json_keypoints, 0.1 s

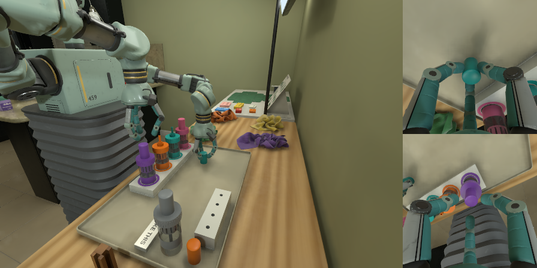R 378 -113 217, 0 0 -100, -86 -51 0, 43, tips 0 -29 146, 25 15 147, -26 15 147. L 489 108 43, 0 0 -100, -30 -95 0, 25, tips 0 23 146, 16 -9 147, -17 -10 146. Base. Camera 739 -537 431, -35 85 -39, 93 37 -2
{"right": {"points": [378.8, -112.7, 336.7, 405.7, -97.0, 216.5, 351.1, -129.0, 216.8], "thumb": [0.0, -29.5, 146.3], "index": [25.4, 15.0, 146.6], "middle": [-25.8, 15.4, 146.5]}, "left": {"points": [488.7, 107.5, 163.4, 481.9, 86.5, 43.3, 495.6, 129.2, 43.4], "thumb": [0.0, 22.8, 146.4], "index": [16.2, -9.0, 146.6], "middle": [-17.3, -9.8, 146.2]}, "base": [0.0, 0.0, 0.000]}

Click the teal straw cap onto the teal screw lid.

{"right": {"points": [398.9, -118.0, 348.5, 426.1, -102.2, 228.2, 370.1, -134.8, 228.7], "thumb": [0.0, -29.7, 146.4], "index": [25.8, 15.6, 146.9], "middle": [-26.5, 15.8, 146.7]}, "left": {"points": [489.0, 107.8, 184.0, 484.6, 94.2, 64.0, 493.5, 122.0, 64.0], "thumb": [0.0, 5.5, 138.7], "index": [-2.4, 1.4, 134.3], "middle": [3.7, 2.5, 133.5]}, "base": [-0.2, 0.1, 0.000]}
